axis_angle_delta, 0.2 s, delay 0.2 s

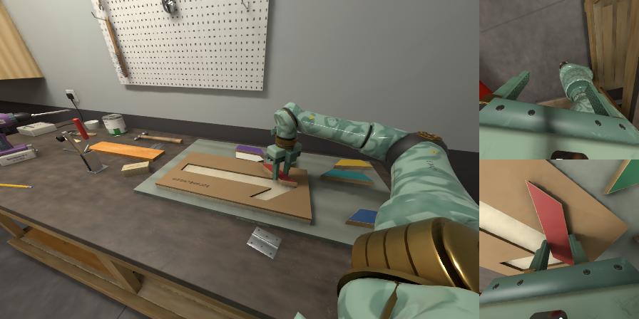R 408 -496 64, 0 -2 -100, -27 -96 2, 38. L 376 318 214, 0 0 -100, 0 -100 0, 110. Base. Head -43 31. Camera 165 -62 416, 62 -58 -52, -68 -73 0

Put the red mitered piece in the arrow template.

right position: 0.0 0.0 -0.7; rotation: 0.53 0.72 0.46 0.1; gripper: 0.0
left position: 0.0 0.0 0.0
base: 0.0 0.0 0.0
